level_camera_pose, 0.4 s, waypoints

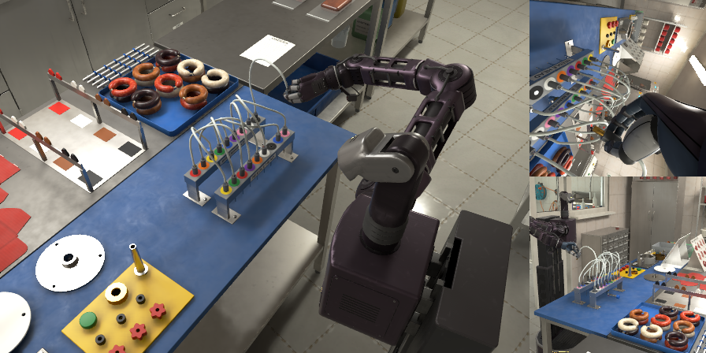R 74 783 1052, -67 48 56, -65 -1 -76, 10, tips 12 26 104, 20 48 105, 6 49 105, -9 36 47, -18 35 43. Base. Camera 1077, 0 73 68, 100 0 0
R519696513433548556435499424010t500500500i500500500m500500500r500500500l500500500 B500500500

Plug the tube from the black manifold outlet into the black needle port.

R515712507419535547450499413000t503524490i498488495m498489495r500499500
